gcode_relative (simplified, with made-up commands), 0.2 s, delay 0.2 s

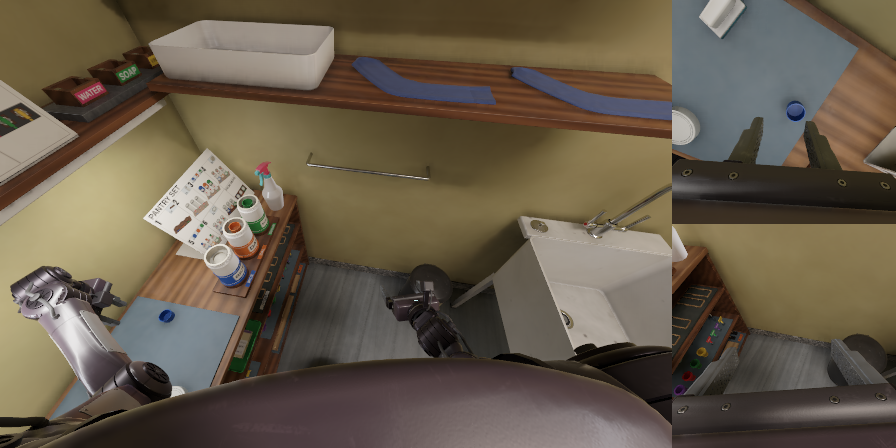R 362 -238 986, 78 0 -62, 0 -100 0, 104. L 392 606 968, -1 0 -100, 99 10 -1, 45. Base. Head -7 53. Camera 127 -8 1649, 60 -7 -80, -12 -99 0

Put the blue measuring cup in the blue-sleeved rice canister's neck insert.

T1 G91 G1 X0.3 Y0.0 Z-0.1
T2 G91 G1 X12.4 Y-13.9 Z-39.2 A0.1 B0.1 C-2.2 S65.0
